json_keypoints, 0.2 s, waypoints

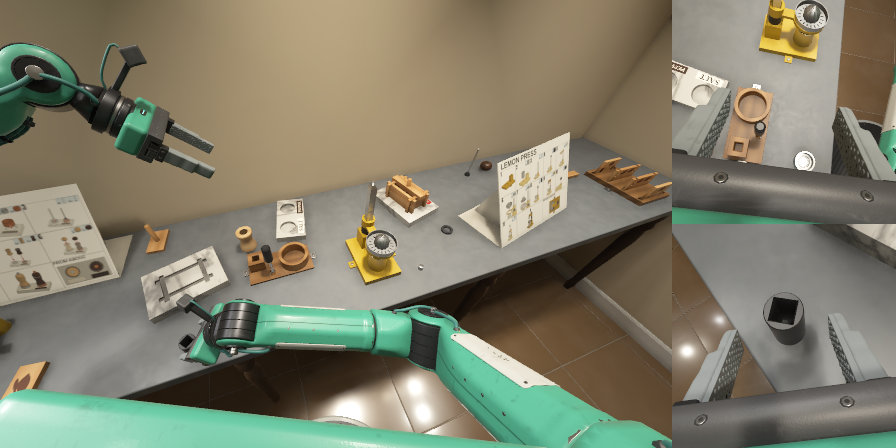R 322 355 90, 5 72 -69, 100 -6 1, 68. L 529 290 447, 30 -65 -70, -90 -43 1, 81. Base. Camera 135 11 701, 69 6 -72, 9 -100 0
{"right": {"points": [315.5, 268.3, 173.1, 278.0, 357.6, 89.9, 365.5, 351.9, 90.4]}, "left": {"points": [492.7, 368.0, 530.7, 483.2, 268.2, 447.6, 574.6, 311.2, 446.9]}, "base": [0.0, 0.0, 0.000]}

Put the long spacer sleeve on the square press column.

{"right": {"points": [316.5, 280.3, 160.8, 278.8, 369.6, 77.6, 366.4, 363.9, 78.1]}, "left": {"points": [492.4, 368.1, 530.9, 482.9, 268.4, 447.7, 574.3, 311.4, 447.1]}}
